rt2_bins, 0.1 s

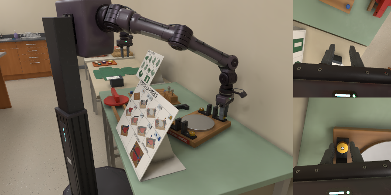R 438 -609 881, 0 1 -100, -100 -5 0, 36. L 464 217 1099, -1 1 -100, -98 19 1, 35. Base. Camera -552 -1057 1396, 65 67 -37, 71 -70 -2

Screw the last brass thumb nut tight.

0 128 128 128 128 126 173 172 128 128 128 128 128 128 173 128 128 128
